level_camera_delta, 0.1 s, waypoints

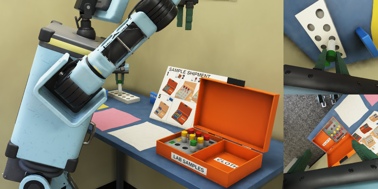R 156 102 1254, 0 100 0, -14 0 99, 110. L -127 527 2051, -1 97 25, -100 0 -2, 24. Base. Camera 636, 1 28 96, 100 -2 0

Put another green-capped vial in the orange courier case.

R500500500500500500500 L500469498500500500490 B500500500
